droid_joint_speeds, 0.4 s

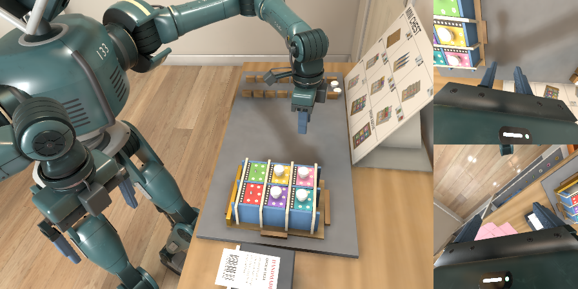R joints 111 52 -89 118 -70 99 -112, 373 -195 257, 0 0 -100, 0 100 0, 110. L joints 99 59 -99 97 -86 87 -127, 476 317 141, 1 -1 -100, -27 96 -1, 37. Torso joints 360. Base. Camera 749 -303 706, -50 54 -68, 79 60 -11

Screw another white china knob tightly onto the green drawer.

[-0.01, 0.01, -0.01, 0.01, -0.02, -0.02, 0.00, 0.00, 0.00, 0.50, -0.01, -0.24, -0.04, 0.04, 0.61, 0.66, 0.008, 0.000, 0.000, 0.000]
